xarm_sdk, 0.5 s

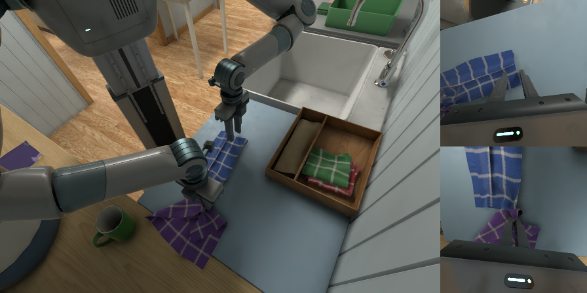R 528 -28 26, 0 1 -100, 92 39 0, 8. L 360 198 30, 1 -2 -100, -32 95 -2, 35. Base. Camera 802 -78 669, -54 25 -81, 55 83 -11
right.set_servo_cartesian([528.4, -28.4, 25.5, 179.8, -0.4, 112.8])
right.set_gripper_position(54)
left.set_servo_cartesian([359.7, 197.9, 29.8, -178.7, 0.1, -161.3])
left.set_gripper_position(234)
base.move(0.0, 0.0, 0.0)

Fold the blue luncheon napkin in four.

right.set_servo_cartesian([528.3, -28.5, 25.6, 179.8, -0.4, 112.8])
right.set_gripper_position(0)
left.set_servo_cartesian([359.4, 197.8, 11.3, -178.6, 0.0, -155.4])
left.set_gripper_position(214)
